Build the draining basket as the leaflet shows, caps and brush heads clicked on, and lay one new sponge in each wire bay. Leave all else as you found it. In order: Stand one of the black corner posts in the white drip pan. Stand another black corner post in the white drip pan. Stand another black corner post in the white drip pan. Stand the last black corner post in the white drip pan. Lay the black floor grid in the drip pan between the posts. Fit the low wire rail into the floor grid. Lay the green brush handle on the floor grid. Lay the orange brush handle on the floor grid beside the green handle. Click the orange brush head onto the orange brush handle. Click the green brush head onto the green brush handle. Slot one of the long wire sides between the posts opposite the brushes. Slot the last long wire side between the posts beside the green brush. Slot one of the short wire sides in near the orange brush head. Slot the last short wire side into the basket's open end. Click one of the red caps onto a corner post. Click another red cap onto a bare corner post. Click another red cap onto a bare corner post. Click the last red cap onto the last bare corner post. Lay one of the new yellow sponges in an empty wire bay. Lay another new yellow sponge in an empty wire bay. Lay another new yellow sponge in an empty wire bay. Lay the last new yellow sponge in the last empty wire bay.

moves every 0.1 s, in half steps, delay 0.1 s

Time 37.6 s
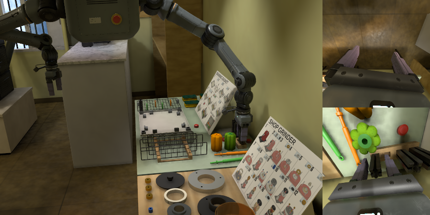C520 R593675602500600500492500600048e563553645 L343628680500600500511500599094e287532641

R501500502
R498500501499500498460
R500500500499500498460
R500500500500500500460
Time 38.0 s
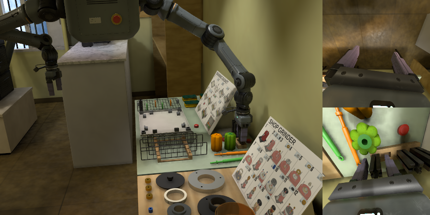C520 R593676602500600500492500600048e562553645 L343628680500600500511500599094e287532641

hold
R500500500500500500460
R500500500500500500472
hold
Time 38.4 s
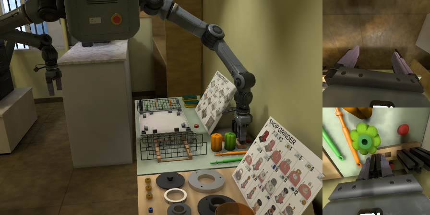C520 R593676602500600500492500600027e562553645 L343628680500600500511500599094e287532641

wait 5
R502500499
hold
R502500499
hold
hold
R500482500
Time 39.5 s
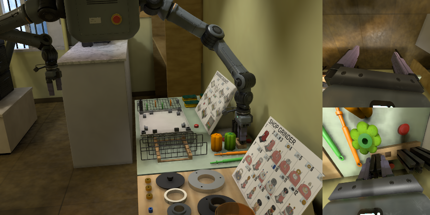C520 R593676602500600500492500600027e562554645 L343628680500600500511500599094e287532641

R500462500
R503450500
R500444500
R500428500
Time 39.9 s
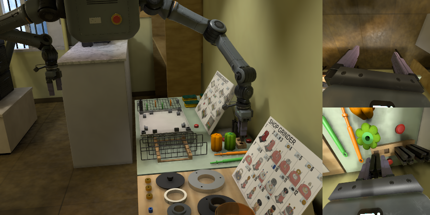C520 R594667602501600500492500600027e566548649 L344628680500600500511500599094e287532641

R495412504500502500500
R476414518500510500500
R450430534501518502500
R426462548501524502500
